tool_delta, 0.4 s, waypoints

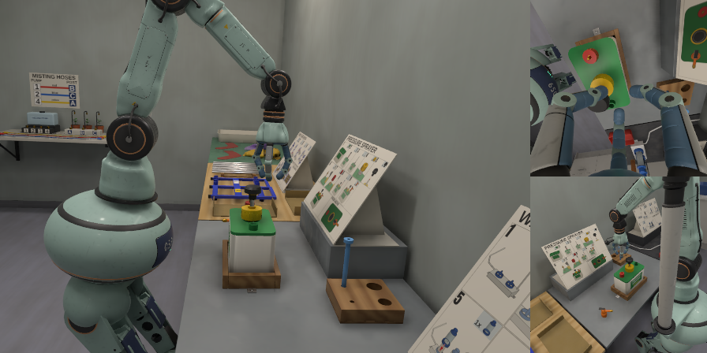R 28 250 1116, 0 100 -4, 77 -2 -63, 37, tips 0 -26 146, 23 13 146, -22 14 146. Base. Camera 1278, 1 22 97, 100 -5 0

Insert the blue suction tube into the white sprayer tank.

R497595524500501465501t500501500i500500501m499500500
